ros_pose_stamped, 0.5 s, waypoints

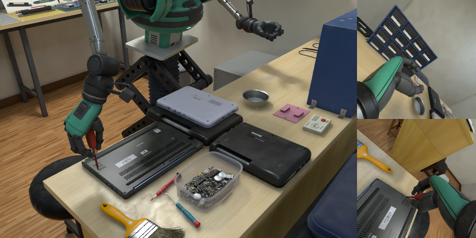R 206 -652 96, -7 21 -98, -21 -96 -19, 10, tips 15 32 124, 24 58 125, 6 56 125, -10 43 56, -22 42 51. L 363 211 207, 37 -93 -2, -93 -36 -3, 42, tips 15 -18 124, 23 -75 126, 6 -75 125, -10 -40 66, -21 -39 60. Base. Camera 765 -1092 584, -47 72 -51, 84 54 -2
right_pose: {position: {x: 0.2060, y: -0.6515, z: 0.0960}, orientation: {x: -0.989, y: 0.100, z: 0.046, w: 0.101}}
right_gripper: {position: 0.0098}
right_thumb: {thumb_x: 0.0154, thumb_y: 0.0322, thumb_z: 0.1241}
right_index: {index_x: 0.0239, index_y: 0.0581, index_z: 0.1253}
right_middle: {middle_x: 0.0060, middle_y: 0.0560, middle_z: 0.1248}
right_ring: {ring_x: -0.0098, ring_y: 0.0435, ring_z: 0.0558}
right_little: {little_x: -0.0216, little_y: 0.0423, little_z: 0.0505}
left_pose: {position: {x: 0.3630, y: 0.2112, z: 0.2069}, orientation: {x: 0.584, y: -0.412, z: 0.585, w: 0.385}}
left_gripper: {position: 0.0418}
left_thumb: {thumb_x: 0.0145, thumb_y: -0.0181, thumb_z: 0.1245}
left_index: {index_x: 0.0232, index_y: -0.0748, index_z: 0.1256}
left_middle: {middle_x: 0.0059, middle_y: -0.0749, middle_z: 0.1254}
left_ring: {ring_x: -0.0102, ring_y: -0.0404, ring_z: 0.0661}
left_little: {little_x: -0.0214, little_y: -0.0388, little_z: 0.0596}
base: {forward: 0.0000, left: 0.0000, turn_left: 0.000}

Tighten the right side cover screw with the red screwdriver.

right_pose: {position: {x: 0.2054, y: -0.6519, z: 0.0910}, orientation: {x: -0.991, y: 0.080, z: 0.045, w: 0.100}}
right_gripper: {position: 0.0006}
right_thumb: {thumb_x: 0.0179, thumb_y: 0.0482, thumb_z: 0.1190}
right_index: {index_x: 0.0217, index_y: 0.0480, index_z: 0.1216}
right_middle: {middle_x: 0.0061, middle_y: 0.0539, middle_z: 0.1236}
right_ring: {ring_x: -0.0099, ring_y: 0.0436, ring_z: 0.0557}
right_little: {little_x: -0.0212, little_y: 0.0424, little_z: 0.0505}
left_pose: {position: {x: 0.3632, y: 0.2113, z: 0.2067}, orientation: {x: 0.584, y: -0.412, z: 0.584, w: 0.385}}
left_gripper: {position: 0.0420}
left_thumb: {thumb_x: 0.0146, thumb_y: -0.0182, thumb_z: 0.1245}
left_index: {index_x: 0.0232, index_y: -0.0749, index_z: 0.1255}
left_middle: {middle_x: 0.0059, middle_y: -0.0750, middle_z: 0.1254}
left_ring: {ring_x: -0.0102, ring_y: -0.0405, ring_z: 0.0656}
left_little: {little_x: -0.0211, little_y: -0.0388, little_z: 0.0596}
